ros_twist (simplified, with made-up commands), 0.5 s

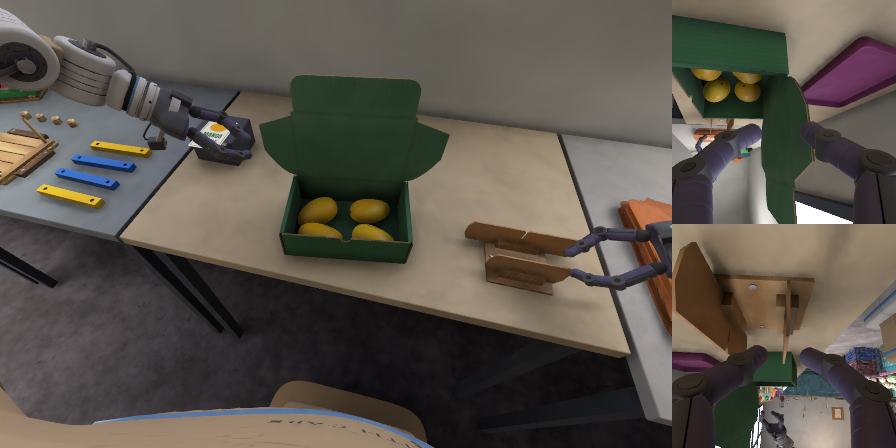R 441 -332 82, 1 74 -67, -100 2 0, 25, tips 0 -21 146, 0 21 147. L 500 286 181, 34 -69 -64, 91 42 3, 31, tips 0 21 146, 0 -26 147. Base. Head 13 52. Camera 100 17 526, 59 14 -80, 22 -97 0

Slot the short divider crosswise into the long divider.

right_twist: {linear: {x: 0.000, y: 0.000, z: 0.000}, angular: {x: 0.00, y: 0.00, z: 0.00}}
right_gripper: {position: 0.025}
right_thumb: {thumb_x: 0.000, thumb_y: 0.000, thumb_z: 0.000}
right_index: {index_x: 0.000, index_y: 0.000, index_z: 0.000}
left_twist: {linear: {x: 0.030, y: 0.004, z: 0.003}, angular: {x: -0.07, y: 0.02, z: 0.09}}
left_gripper: {position: 0.023}
left_thumb: {thumb_x: 0.000, thumb_y: -0.003, thumb_z: -0.001}
left_index: {index_x: 0.000, index_y: 0.016, index_z: 0.000}
cmd_vel: {linear: {x: 0.000, y: 0.000}, angular: {z: 0.000}}
head: {pan: 0.00, tilt: 0.00}
